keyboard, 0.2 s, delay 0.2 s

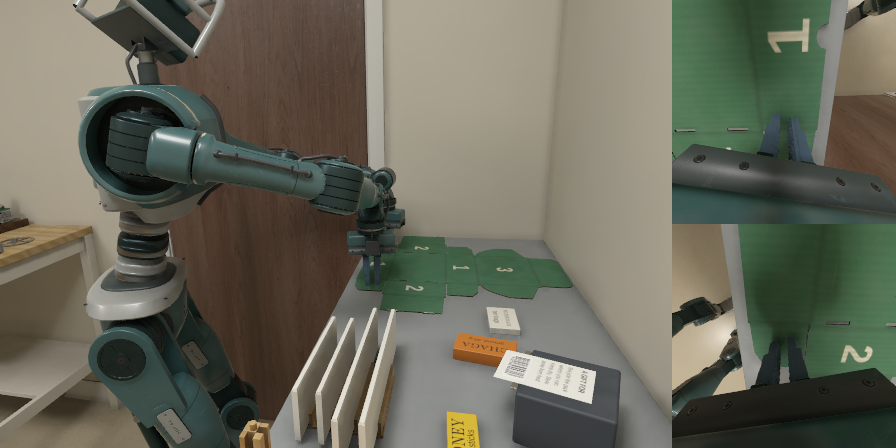R 71 419 1017, 0 100 0, 100 0 2, 12. L 128 419 1248, 1 100 0, -88 1 48, 12. Base. Camera 434, -1 26 97, 100 4 0

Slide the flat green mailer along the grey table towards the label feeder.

R> a8 r1 s10 q2 L> a13 s6 q2
